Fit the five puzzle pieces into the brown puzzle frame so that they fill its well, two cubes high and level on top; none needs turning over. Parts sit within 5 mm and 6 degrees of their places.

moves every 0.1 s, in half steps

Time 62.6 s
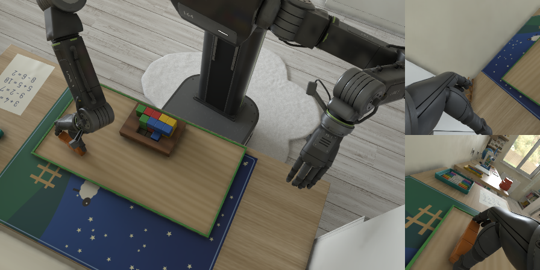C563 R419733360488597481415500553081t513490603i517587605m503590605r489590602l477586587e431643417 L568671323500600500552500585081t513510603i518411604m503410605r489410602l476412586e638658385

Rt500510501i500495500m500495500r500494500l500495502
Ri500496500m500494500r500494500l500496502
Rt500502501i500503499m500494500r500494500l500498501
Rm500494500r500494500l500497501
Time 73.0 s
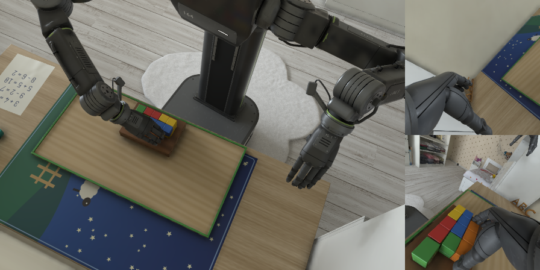C563 R475728371512597520591498459081t513490603i518588605m503588605r489588602l477587586e415664435 L568671323500600500552500585081t513510603i518411604m503410605r489410602l476412586e638658385

R473426531492522507500e474454541
R452410552487538511500e460428576 Le486486475
R431402570482552518500
R424408580481560519500
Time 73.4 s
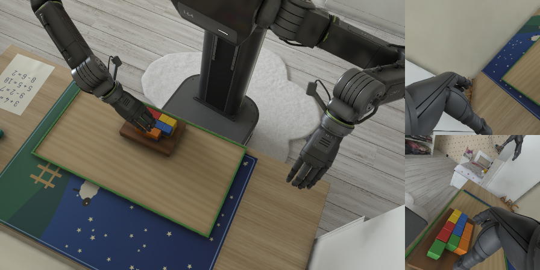C563 R468715376509599512583499444081t513490603i518588605m503588605r489588602l477587586e408652447 L568671323500600500552500585081t513510603i518411604m503410605r489410602l476412586e638658385

R429418580481558519500
R444440568485548515500
R462462546490534511500
R479480527
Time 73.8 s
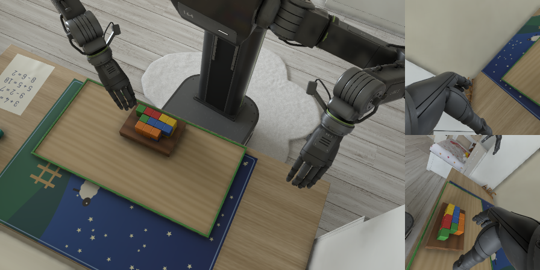C563 R458703387502600501563499423081t513490603i518588605m503588605r489588602l477587586e404644468 L568670323500600500552500585081t513510603i518411604m503410605r489410602l476412586e638658385

hold
hold
R499502506
hold
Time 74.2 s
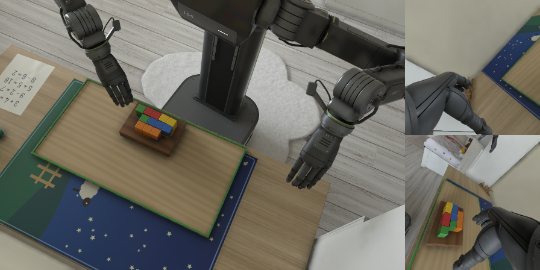C563 R457702388500600500561500421081t513490603i518588605m503588605r489588602l477587586e404644471 L568671323500600500552500585081t513510603i518411604m503410605r489410602l476412586e638658385

hold
R500502504
hold
hold
